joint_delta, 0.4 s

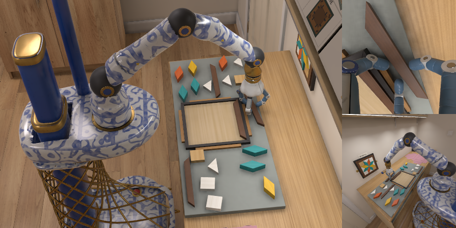R joints -7 50 1 85 -2 45 61, 590 72 825, 0 -1 -100, 62 -79 1, 39, tips 0 -28 133, 24 14 133, -24 14 133. Torso joints 529. Base. Camera 283 -1316 2230, 0 70 -71, 100 -6 -7

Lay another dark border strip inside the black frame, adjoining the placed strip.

R500500500500500500500486t500506500i493496500m506496500 B500500500
